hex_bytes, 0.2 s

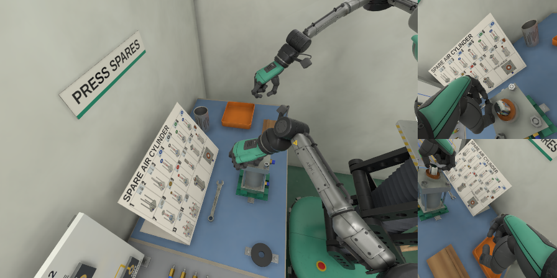R 173 500 657, 0 100 -1, -98 0 -18, 8, tips 17 30 106, 18 64 108, 6 44 74, -10 40 66, -21 39 60. L 64 544 373, 0 100 1, 96 0 -27, 4, tips 17 -33 106, 18 -61 107, 6 -43 74, -10 -40 65, -21 -39 59. Base. Camera 729, -7 74 67, 100 10 0

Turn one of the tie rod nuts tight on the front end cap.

800800800800800800EA78008008008008008008008008008008008008008008008008008008108046F9F817FA83D80580482E803800800800800800800800800800800800800
